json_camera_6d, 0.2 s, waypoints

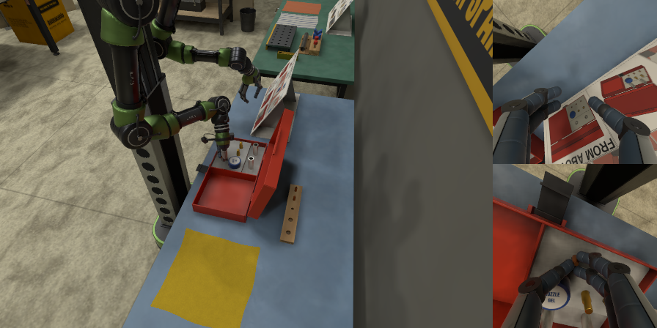R -100 -31 1238, -4 63 78, -24 -76 60, 0, tips 0 -9 146, 12 11 148, -12 5 145. L 22 -333 1430, 0 68 74, 84 -40 36, 40, tips 0 29 145, 12 -28 147, -12 -28 147. Base. Camera 947, 0 -68 -74
{"right": {"position": [-0.100, -0.031, 1.238], "rotation": [-0.969, 0.164, -0.186, -0.244, -0.761, 0.601], "gripper": 0.000, "thumb": [0.000, -0.009, 0.146], "index": [0.012, 0.011, 0.148], "middle": [-0.012, 0.005, 0.145]}, "left": {"position": [0.022, -0.333, 1.430], "rotation": [-0.539, -0.618, 0.572, 0.842, -0.398, 0.364], "gripper": 0.040, "thumb": [0.000, 0.029, 0.145], "index": [0.012, -0.028, 0.147], "middle": [-0.012, -0.028, 0.147]}, "base": [0.000, 0.000, 0.000]}

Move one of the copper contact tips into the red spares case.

{"right": {"position": [-0.100, -0.030, 1.239], "rotation": [-0.969, 0.164, -0.185, -0.244, -0.761, 0.601], "gripper": 0.003, "thumb": [0.000, -0.011, 0.146], "index": [0.012, 0.013, 0.148], "middle": [-0.012, 0.008, 0.145]}, "left": {"position": [0.022, -0.333, 1.430], "rotation": [-0.538, -0.618, 0.573, 0.843, -0.397, 0.363], "gripper": 0.040, "thumb": [0.000, 0.029, 0.145], "index": [0.012, -0.028, 0.147], "middle": [-0.012, -0.028, 0.147]}, "base": [0.000, 0.000, 0.001]}
